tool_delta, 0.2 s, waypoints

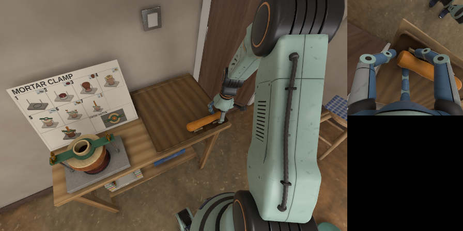R 230 676 484, 1 100 2, -89 2 -45, 46, tips 0 -31 147, 27 16 147, -26 16 146. Base. Camera 706, 0 82 58, 100 0 0

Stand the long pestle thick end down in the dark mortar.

R501500500500501500501t500500500i500500500m498500501
